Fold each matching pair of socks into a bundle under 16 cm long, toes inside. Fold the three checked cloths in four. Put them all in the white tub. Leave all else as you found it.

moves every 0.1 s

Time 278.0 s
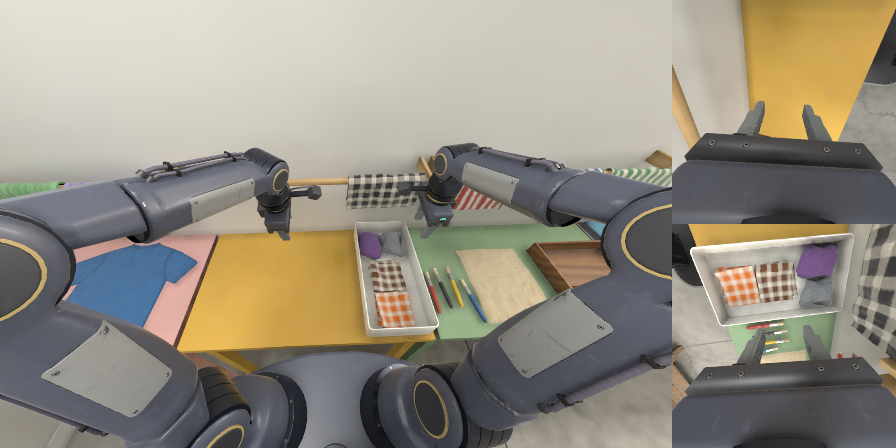C549 R563624358500599511496489599054e578541278 L471620352498597526504526404055e437537271 E497549

R504469522503500500500 L540476512506500500500
R504467525503500500500 L542474516506500500500
R504468527503500500500 L541475519506500500500
R504467529503500500500 L542475522506500500500
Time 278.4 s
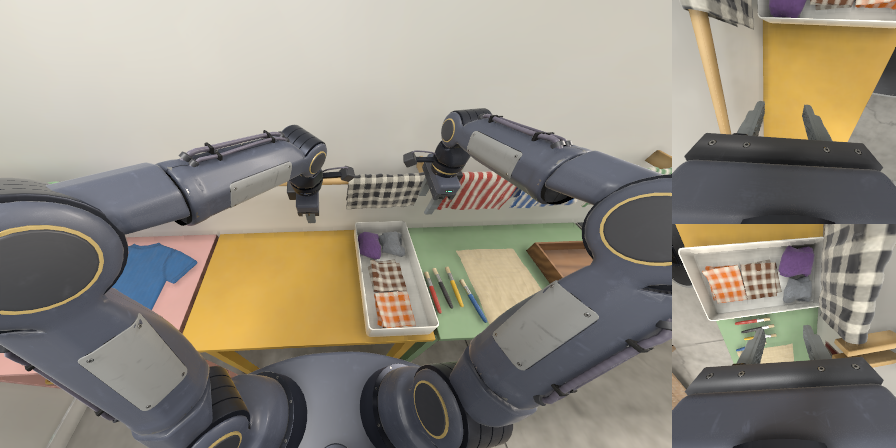C549 R565611369499599515496485599054e577541282 L488609360498594534504534406055e445537275 E497549

R504468529503500500500 L541475524507500500500
R504471528503500500500 L539477526507500500500
R503473529504500500500 L537478527507500500500
R502476528504500500500 L533481528506500500500
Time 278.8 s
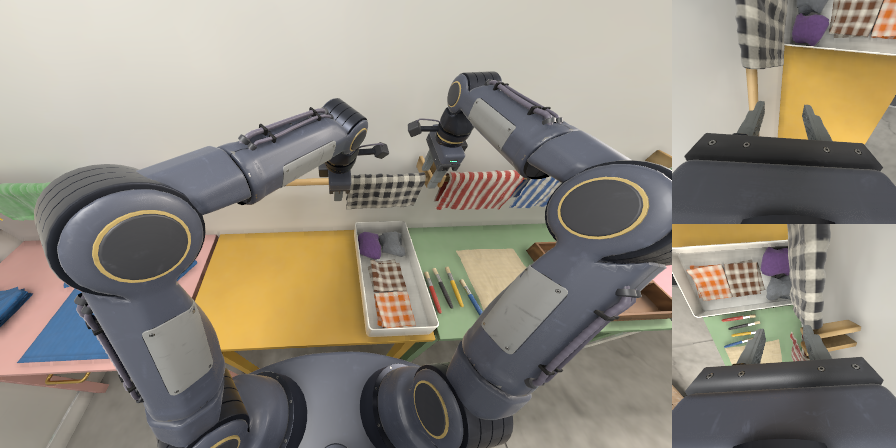C549 R567599382499598520495480598054e574544290 L505600372497591542504542410055e457540283 E497549

R501480526503500500500 L529484528506501500500
R500486524503500500500 L525488527506501500500
R499495521501500500500 L520496526503500500500
R498504518498500500500 L516504525499500499500
